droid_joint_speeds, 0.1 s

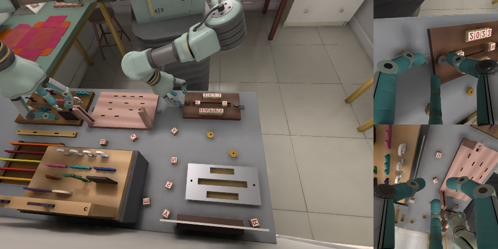R joints 116 57 -100 95 -119 125 20, 481 -362 280, 0 0 -100, -90 43 0, 38, tips 0 -27 146, 24 13 147, -23 13 147. L joints 91 -11 -109 93 -120 120 162, 345 -32 65, -8 48 -87, -17 86 49, 38, tips 0 27 146, 23 -14 147, -23 -14 146. Torso joints 345. Base. Camera 812 -41 640, -49 3 -87, 18 98 -7

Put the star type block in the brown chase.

[0.00, -0.01, 0.00, 0.00, 0.00, 0.00, 0.01, 0.73, 0.000, 0.000, 0.000, 0.000, 0.000, 0.000, 0.000, 0.000, 0.000, -0.21, -0.15, 0.08, -0.38, 0.07, 0.06, 0.38, 0.73, 0.000, 0.000, 0.000, 0.000, 0.000, 0.000, 0.000, 0.000, 0.000, 0.000, 0.000, 0.000, 0.00]
